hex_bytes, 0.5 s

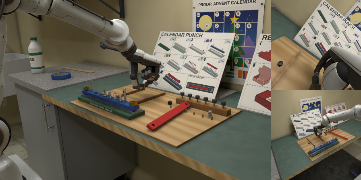R 24 316 1104, 6 100 5, 74 -7 66, 0, tips 25 51 154, 26 80 157, 9 62 90, -14 58 80, -31 59 73. Base. Camera 1229, -1 28 96, 100 5 0

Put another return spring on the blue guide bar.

A5533765F800800800FFF8008008008008008008008117F27FF813800800800800800800800
